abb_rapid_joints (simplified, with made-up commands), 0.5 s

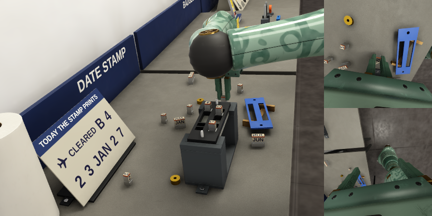R joints 141 39 -105 104 -94 120 -115, 388 -181 363, 0 -1 -100, -71 -71 1, 110. L joints 87 62 -91 111 116 -101 23, 428 301 76, 0 -1 -100, -85 -53 0, 13. Torso joints 397. Base. Camera -256 892 535, 78 -42 -47, -54 -83 -14
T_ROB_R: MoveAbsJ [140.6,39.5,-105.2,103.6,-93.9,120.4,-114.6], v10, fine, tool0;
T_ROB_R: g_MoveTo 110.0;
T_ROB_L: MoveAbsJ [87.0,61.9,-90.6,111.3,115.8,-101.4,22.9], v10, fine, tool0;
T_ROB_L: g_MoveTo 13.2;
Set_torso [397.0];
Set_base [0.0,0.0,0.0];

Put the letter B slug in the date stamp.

T_ROB_L: MoveAbsJ [98.9,79.0,-87.4,119.3,134.0,-117.7,23.6], v300, fine, tool0;
T_ROB_L: g_MoveTo 7.2;
Set_base [0.1,0.0,0.0];
